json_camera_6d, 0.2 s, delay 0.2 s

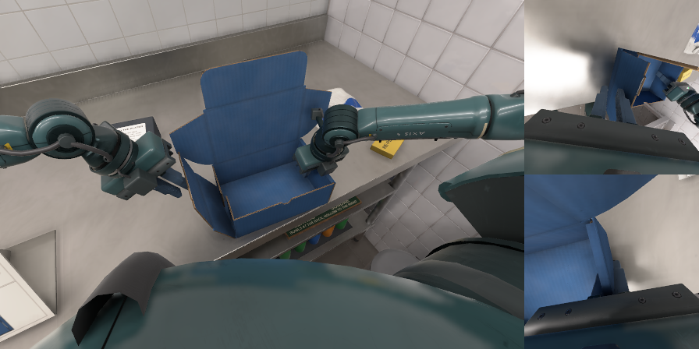R 120 -8 637, -11 39 92, 92 -30 24, 9. L -158 25 472, 44 40 80, 80 -57 -16, 16. Base. Head -24 51. Camera 509, 0 -63 -78
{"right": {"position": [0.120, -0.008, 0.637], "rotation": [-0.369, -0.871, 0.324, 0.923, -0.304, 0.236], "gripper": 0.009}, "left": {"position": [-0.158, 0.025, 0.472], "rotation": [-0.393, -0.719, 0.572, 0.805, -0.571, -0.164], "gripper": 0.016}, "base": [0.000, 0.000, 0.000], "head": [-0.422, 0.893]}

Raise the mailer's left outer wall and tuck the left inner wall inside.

{"right": {"position": [0.121, -0.004, 0.642], "rotation": [-0.365, -0.879, 0.306, 0.925, -0.303, 0.231], "gripper": 0.000}, "left": {"position": [-0.100, 0.004, 0.484], "rotation": [-0.393, -0.718, 0.574, 0.802, -0.573, -0.168], "gripper": 0.051}, "base": [0.000, 0.000, 0.000], "head": [-0.422, 0.893]}
